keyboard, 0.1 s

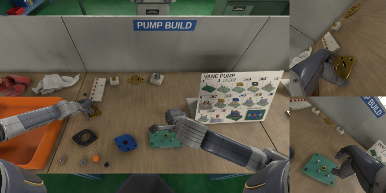R 115 552 248, 0 100 0, 0 0 100, 34, tips 15 23 125, 24 71 125, 7 72 125, -10 40 66, -21 39 59. L -331 693 403, 0 100 1, -9 1 -100, 62, tips 14 5 124, 15 -99 126, 6 -44 74, -10 -40 66, -21 -39 60. Base. Head 0 53. Camera 706, 0 80 60, 100 0 0

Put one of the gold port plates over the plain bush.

L> x15 thumb -1 -5 0 index 0 4 0
